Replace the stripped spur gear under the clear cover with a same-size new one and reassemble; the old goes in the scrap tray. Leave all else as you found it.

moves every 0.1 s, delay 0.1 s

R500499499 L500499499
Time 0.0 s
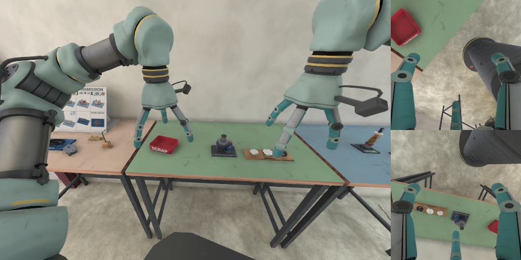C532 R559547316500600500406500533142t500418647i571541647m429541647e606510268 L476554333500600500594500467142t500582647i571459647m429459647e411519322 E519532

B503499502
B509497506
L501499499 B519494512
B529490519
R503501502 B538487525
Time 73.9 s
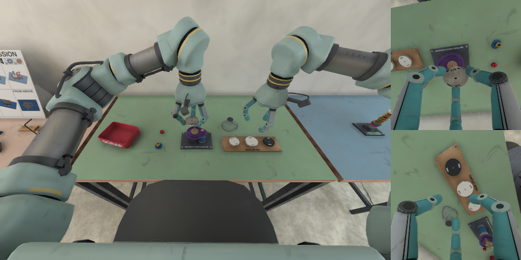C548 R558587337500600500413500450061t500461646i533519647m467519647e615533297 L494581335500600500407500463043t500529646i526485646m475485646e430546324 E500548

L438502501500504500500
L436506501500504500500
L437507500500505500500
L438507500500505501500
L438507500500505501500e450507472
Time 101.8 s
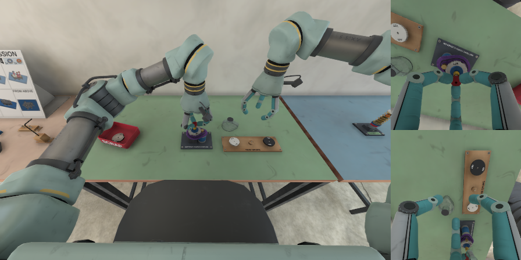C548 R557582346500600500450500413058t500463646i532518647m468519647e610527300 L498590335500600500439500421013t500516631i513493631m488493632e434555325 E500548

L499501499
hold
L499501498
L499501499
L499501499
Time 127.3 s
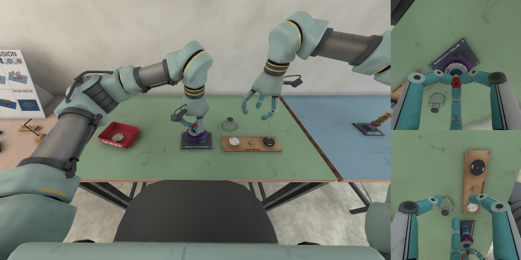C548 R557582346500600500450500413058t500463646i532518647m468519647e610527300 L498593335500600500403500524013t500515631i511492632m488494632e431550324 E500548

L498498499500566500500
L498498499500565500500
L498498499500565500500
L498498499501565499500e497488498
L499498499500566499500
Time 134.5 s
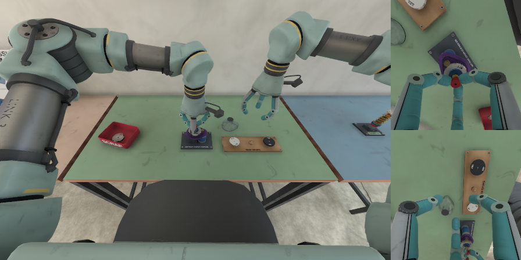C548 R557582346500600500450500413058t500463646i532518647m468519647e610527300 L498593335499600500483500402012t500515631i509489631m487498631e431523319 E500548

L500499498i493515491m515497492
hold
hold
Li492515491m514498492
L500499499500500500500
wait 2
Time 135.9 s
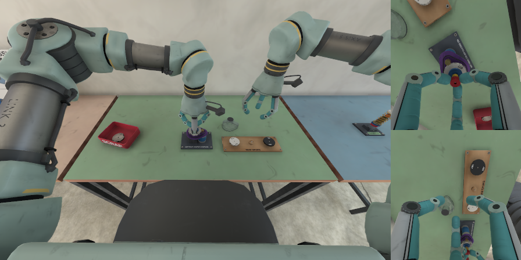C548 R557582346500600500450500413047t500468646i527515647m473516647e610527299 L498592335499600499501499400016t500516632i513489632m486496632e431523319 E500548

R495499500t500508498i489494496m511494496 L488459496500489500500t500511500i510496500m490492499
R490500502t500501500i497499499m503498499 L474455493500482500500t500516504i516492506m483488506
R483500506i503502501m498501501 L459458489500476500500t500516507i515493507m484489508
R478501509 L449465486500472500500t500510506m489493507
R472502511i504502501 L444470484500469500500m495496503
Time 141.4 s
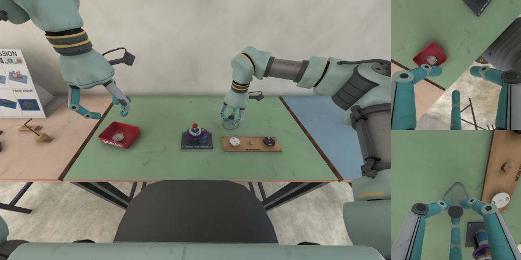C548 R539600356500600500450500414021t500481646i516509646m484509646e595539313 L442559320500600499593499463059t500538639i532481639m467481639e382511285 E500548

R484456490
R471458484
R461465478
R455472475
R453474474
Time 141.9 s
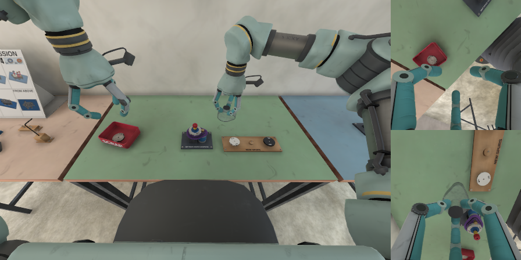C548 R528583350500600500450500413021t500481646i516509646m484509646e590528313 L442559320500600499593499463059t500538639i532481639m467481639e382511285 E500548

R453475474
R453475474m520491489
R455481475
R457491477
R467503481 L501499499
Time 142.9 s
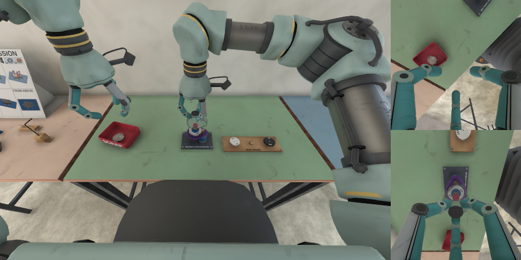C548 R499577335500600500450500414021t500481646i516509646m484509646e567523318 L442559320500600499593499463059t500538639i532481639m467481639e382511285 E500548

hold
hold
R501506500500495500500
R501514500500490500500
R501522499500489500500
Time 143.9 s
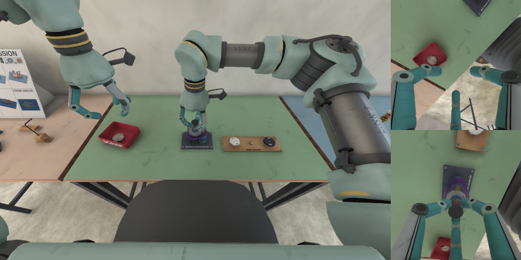C548 R499589335500600499462500407021t500481646i516509646m484509646e567530320 L442559320500600499593499463059t500538639i532481639m467481639e382511285 E500548

R501503499
R501502499
R501503499
R501505499
R501508499
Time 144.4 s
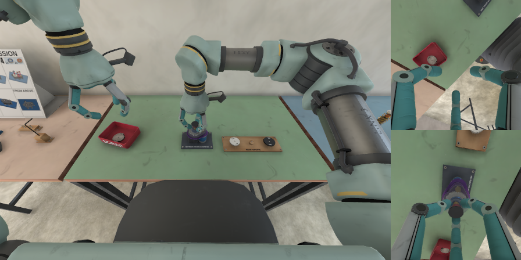C548 R499590335500600500462500407021t500482645i517509646m484510646e568531321 L442559320500600499593499463059t500538639i532481639m467481639e382511285 E500548

R502510499
hold
R501508499i480490489m518489490
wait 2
R501502499
R501497499
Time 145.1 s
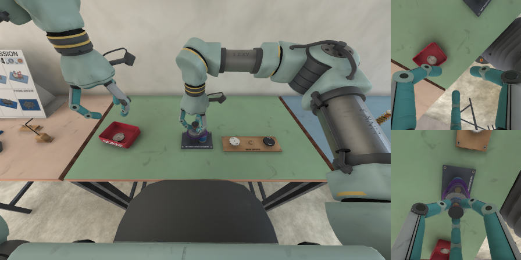C548 R499591336500600500462500407021t500482645i516509646m484509645e568532322 L442559321500600499593499463059t500538639i532481639m467481639e382511286 E500548

R501496499
hold
hold
Rt500510495i485491492m515491492
R501497499t500504499i495497498m505497498
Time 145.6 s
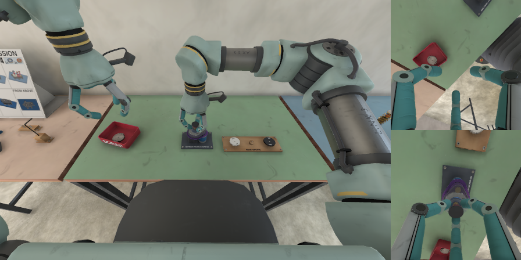C548 R499590335500600499462500407021t500482645i516509646m484509646e568531321 L442559320500600499593499463059t500538639i532481639m467481639e382511285 E500548

R501495499t500499500i501500500m499500500
R501492499t500498500i502501500m498501500
R501483499t500497499i502502499m498502499
R502473499t500496499i503502499m497502499
R508462497t500488501i510506500m489506500
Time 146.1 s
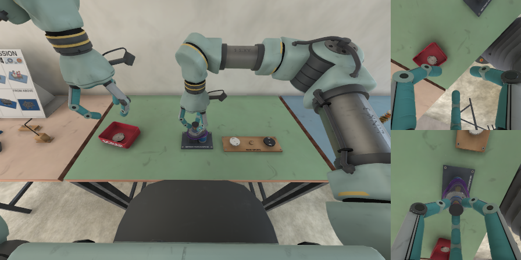C548 R499588335500600500462500408027t500479646i519510646m482511646e568530320 L442559320500600499593499463059t500538639i532481639m467481639e382511285 E500548

R517456494t500480502i517510501m482510501
R532459491t500483501i515509501
R545467488i510506500
R553474487
R555476487m498501500
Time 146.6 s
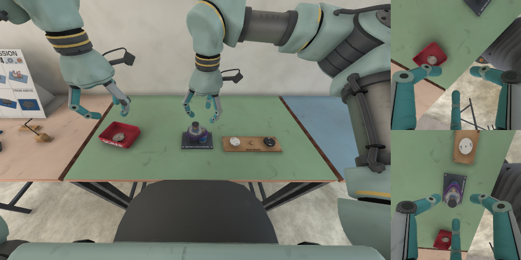C548 R509571333500600500462500408066t500458647i535520647m465520647e577518315 L442559320500600499593499463059t500538639i532481639m467481639e382511285 E500548

R555477486
R554479486
R551487486
R545498488
R531509492
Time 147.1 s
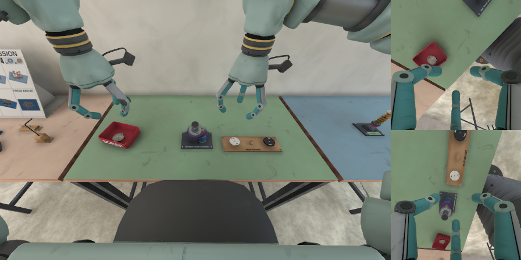C548 R533562327500600500462500408070t500457646i537521647m463521647e599514303 L442559320500600499593499463059t500538639i532481639m467481639e382511285 E500548

R516515496
R504512498
R500506499
hold
hold
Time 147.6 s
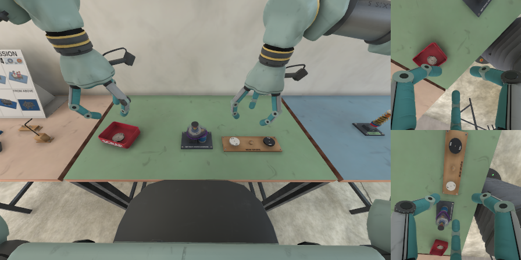C548 R541566325500600500462500407070t500457646i537521647m463521647e606517299 L442559320500600499593499463059t500538639i532481639m467481639e382511285 E500548

hold
hold
hold
hold
hold
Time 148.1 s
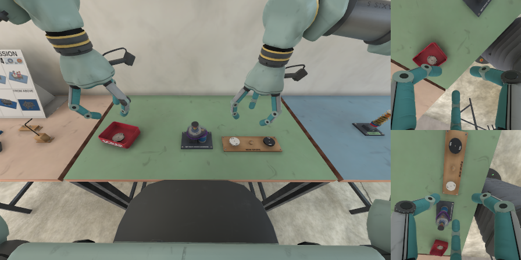C548 R541567325500600500462500407070t500457646i537521647m463521647e606517299 L442559320500600499593499463059t500538639i532481639m467481639e382511285 E500548

hold
hold
hold
hold
hold
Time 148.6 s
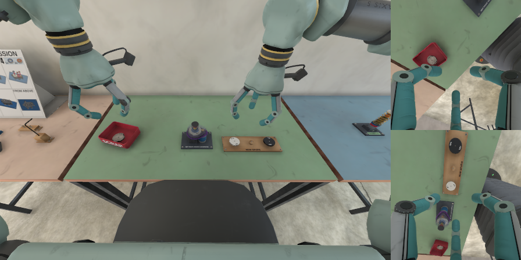C548 R541566325500600500462500407070t500457646i537521647m463521647e606517299 L442559320500600499593499463059t500538639i532481639m467481639e382511285 E500548

done
